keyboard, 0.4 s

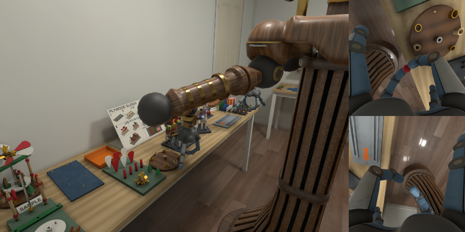R 575 530 1529, 0 100 -1, 39 -1 -92, 28, tips 0 -24 163, 144 0 160, -1 24 163, -146 0 158. L 49 612 1019, -8 99 10, -98 -9 20, 15, tips 0 17 163, 126 0 171, 0 -18 163, -127 0 171. Base. Camera 711, -1 35 93, 100 2 0

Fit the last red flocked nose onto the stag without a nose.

R> x1 L> d32 f21 w81 i8 e3 j13 x15
